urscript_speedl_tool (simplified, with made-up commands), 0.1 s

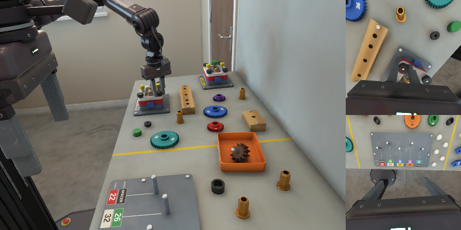R -180 156 253, 0 100 0, 14 0 -99, 110. L -94 387 888, 0 100 0, -89 0 -45, 25. Base. Camera 470, -4 49 87, 100 9 0

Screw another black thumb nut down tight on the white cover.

right: speedl(in_tool([0.000, 0.000, 0.000, 0.00, 0.00, 0.00]), a=5)
right: rq_move(0)
left: speedl(in_tool([0.003, 0.004, 0.000, 0.01, 0.00, 2.30]), a=5)
left: rq_move(231)
set_base([0.000, 0.000, 0.00])
